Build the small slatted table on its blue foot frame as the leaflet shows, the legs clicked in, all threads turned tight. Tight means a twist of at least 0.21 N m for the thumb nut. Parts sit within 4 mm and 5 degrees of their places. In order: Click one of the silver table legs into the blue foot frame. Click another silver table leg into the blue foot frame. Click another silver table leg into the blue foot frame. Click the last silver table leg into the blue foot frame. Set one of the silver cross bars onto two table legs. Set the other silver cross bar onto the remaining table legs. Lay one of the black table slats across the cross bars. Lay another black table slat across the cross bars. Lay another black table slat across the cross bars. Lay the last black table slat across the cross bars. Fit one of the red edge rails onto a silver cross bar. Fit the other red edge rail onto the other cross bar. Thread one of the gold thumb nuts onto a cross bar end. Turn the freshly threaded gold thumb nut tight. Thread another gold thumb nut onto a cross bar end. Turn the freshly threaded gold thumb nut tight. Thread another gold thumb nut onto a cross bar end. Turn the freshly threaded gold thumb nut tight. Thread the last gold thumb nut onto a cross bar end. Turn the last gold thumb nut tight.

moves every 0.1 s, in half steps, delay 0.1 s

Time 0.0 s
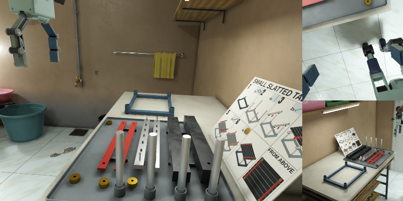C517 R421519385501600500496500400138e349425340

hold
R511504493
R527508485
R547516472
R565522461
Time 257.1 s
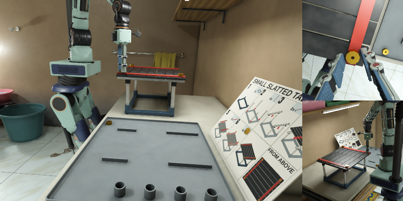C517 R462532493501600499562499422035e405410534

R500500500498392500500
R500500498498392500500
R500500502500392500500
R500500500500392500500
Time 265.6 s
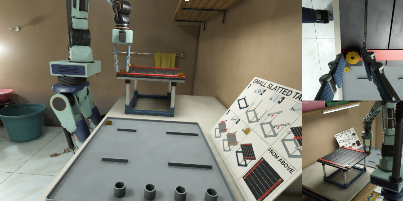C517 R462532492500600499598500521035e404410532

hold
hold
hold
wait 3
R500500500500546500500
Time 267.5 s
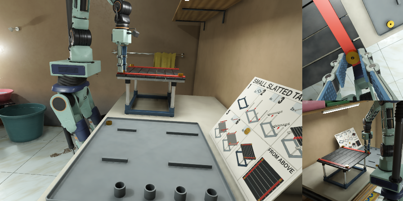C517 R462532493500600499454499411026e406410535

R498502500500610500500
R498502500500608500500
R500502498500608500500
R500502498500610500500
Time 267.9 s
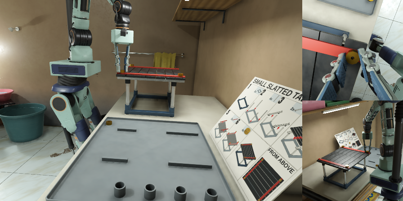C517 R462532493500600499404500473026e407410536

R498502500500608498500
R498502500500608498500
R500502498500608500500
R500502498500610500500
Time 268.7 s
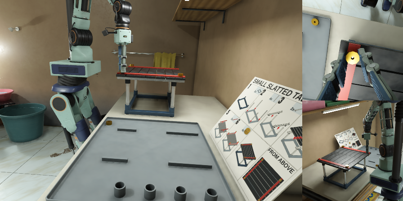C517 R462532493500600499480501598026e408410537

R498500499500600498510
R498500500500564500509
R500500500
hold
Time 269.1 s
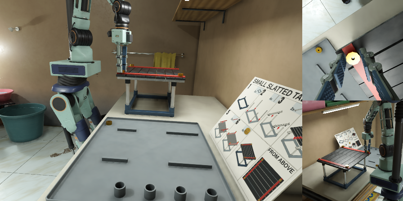C517 R462532493500600499537501593035e408410538

hold
R500500500
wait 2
R500500500500458500500
R500500500500414500500
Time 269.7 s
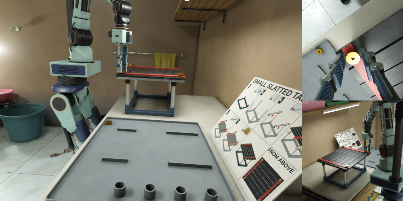C517 R462533493500600499534501594035e408410538

R500500500500396500500
R500500500500394500500
R500500500500394500500
R500500500500396500500
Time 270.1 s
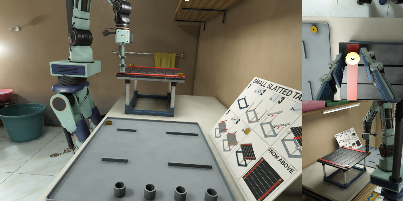C517 R462533493500600499459501591035e408410537

R500500500500396500500
R500500500500394500500
R500500500500394500500
R500500500500394500500
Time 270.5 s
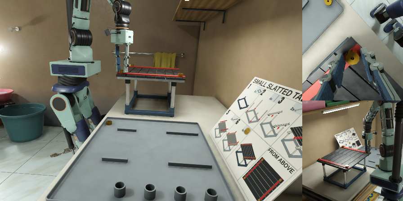C517 R462533493500600499406501535035e407410536

R500500500500396500500
R500500500500396500500
R500500500500396500500
R500500500500396500500
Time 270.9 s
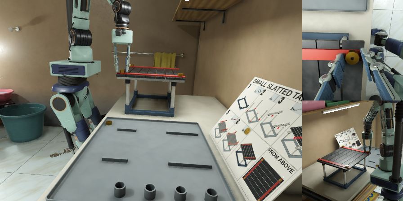C517 R462533493501600499405500468035e407410536

R500500500500394500500
R500500500498394500500
R500500500498396500500e494500491
R500500500500396500500
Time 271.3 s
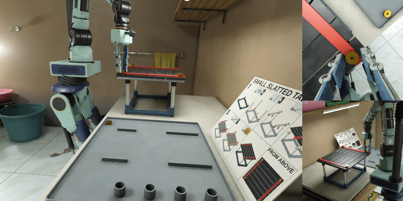C517 R462533492501600499456499410035e406410536

R500500500500396502500
R500500502500402500500
R500500500500440500500
R500500498500478500500
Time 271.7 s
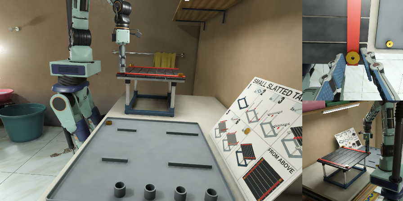C517 R462533493501600499536499407035e405410534

hold
R500500502500500500483
hold
hold
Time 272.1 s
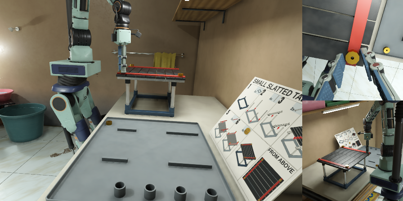C517 R462533493500600499540499408035e405410534

hold
hold
hold
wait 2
R500500500500544500500
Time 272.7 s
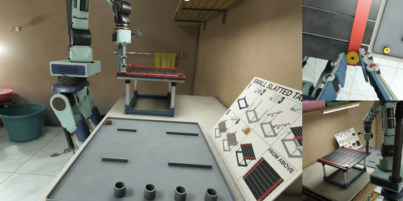C517 R462533493501600499540499408026e405410534

R500500500500588500500
R500500500500604500500
R500500500500606500500
R500500500500606500500
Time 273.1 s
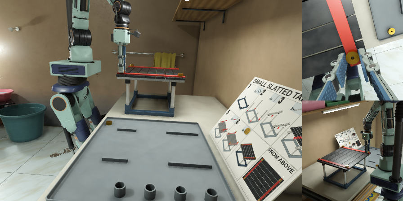C517 R462533493500600499471499404026e406410535

R500500500500606500490
R500500498500604500500
R500502498500606500500
R500502500500606500500
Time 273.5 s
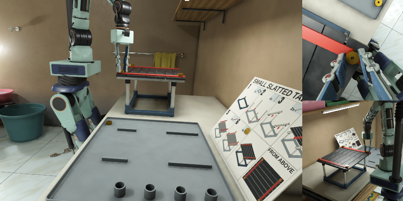C517 R462533493500600499411500454026e407410536

R500502500500606500500
R500502500500604500500
R498502499500604498500
R498502499500604498500
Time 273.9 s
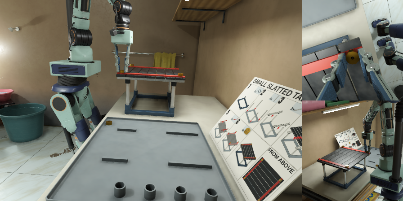C517 R462533493500600499405501530026e408410537

R500500498500604500500e498500499
R500500498500604500500
R498500499500606500500
R498500500500606500500
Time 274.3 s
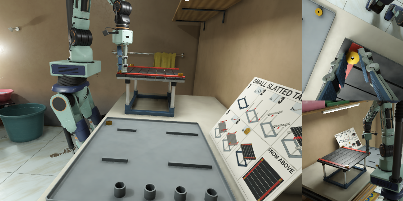C517 R462533493500600499453501588026e408410537

R498500499500600500500
R498500499500564500500
hold
R500500500
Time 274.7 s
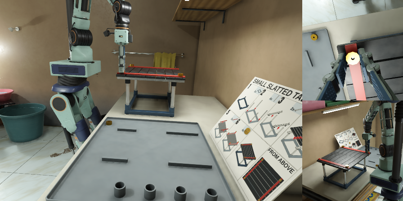C517 R462533493500600499499501600027e408410537

hold
R500500500500502500510
R500500500500502500509
hold
hold
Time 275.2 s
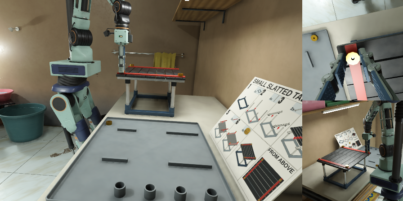C517 R462533493500600499499501600036e408410537

hold
hold
R500482498
R501466494500496500500
R496472476500472498500
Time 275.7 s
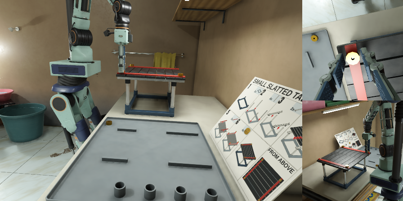C517 R462530492500600499499501600036e407409539

R492490459500444500500
R489500449500432500500
R489502447500428500500
R488504450500428500500
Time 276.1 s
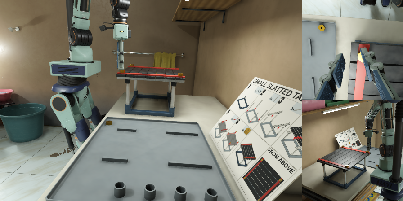C517 R460528484501600500460501592036e408410535

R489506449500430500500
R490512451500430500500
R488518453500428500500
R489524455498428500500e504512460
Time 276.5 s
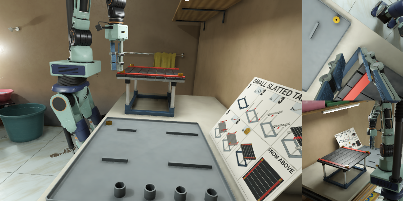C517 R458530473501600501419500558036e411412528

R490530461498428500500
R492538469500428500500
R496544476500430500500
R497548480500430498500
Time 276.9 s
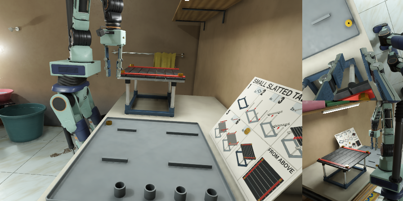C517 R456537465500600501400500508036e412416518

R496548484500430498500
R494550485500430498500
R497550486500428500500
R497550486498428500500
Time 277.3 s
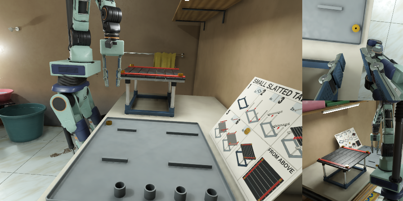C517 R455548461500600501410500456036e413420510

R496548484498430499500
R497548486500430498500
R496548484500430498500e490530453
R497550486500428500500e488532451
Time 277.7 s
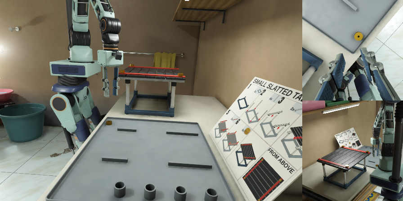C517 R454558458500600500445500416036e413426500

R495550487500430500500
R497550486500436498500
R497548486500442498500
R497544486500464498500
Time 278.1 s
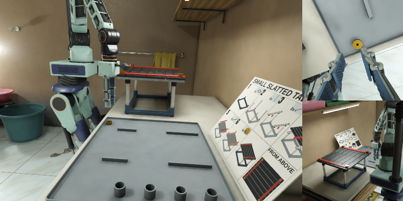C517 R453569455500600500492500400036e411434491

R497538488
R499524494
R500510498
R500502498
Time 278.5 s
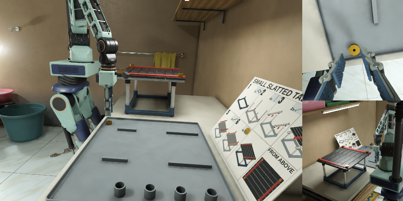C517 R453576453500600500503500400036e412437487

hold
hold
R500518498498498500500
R500534498
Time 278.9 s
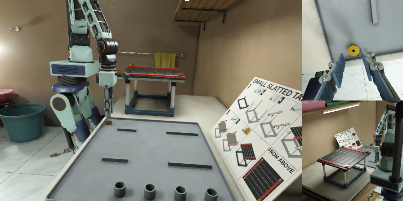C517 R453578452500600500503500400036e412438487

R500542498
R500538498498500500500
R500532500
R500520502
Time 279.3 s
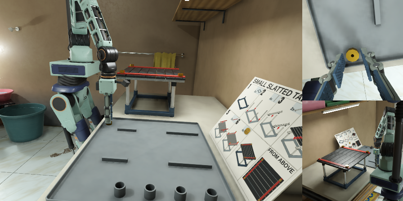C517 R453586452500600499504499400036e416443484

R500510500
hold
R500500500
R500500500500500500483
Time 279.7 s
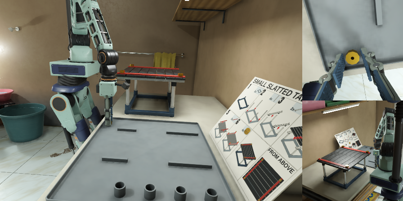C517 R453587452500600499504499400036e417444483

hold
hold
hold
hold
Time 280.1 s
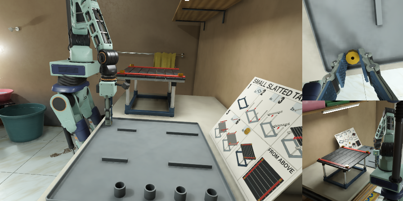C517 R453587452500600499504499400026e417444483

hold
R500480502500500500490
R501456504500498500500
R509430510500488500500
R515414521502474500500
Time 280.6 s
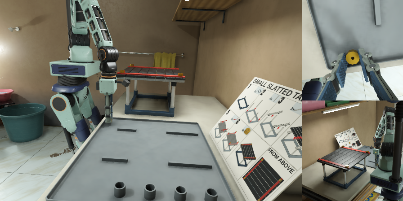C517 R453581453500600498505498400026e414438487

R527400535502454501500
R534392545502438501500
R537388551502432500500
R538390552502432500500
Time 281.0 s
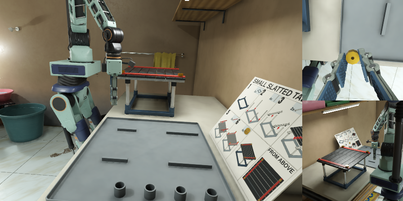C517 R458562460500600499536499407026e409429495

R540390554502432500500
R543396557502432501500e478468545
R552408568502430501500e487476538
R559428580502430500500e499484531
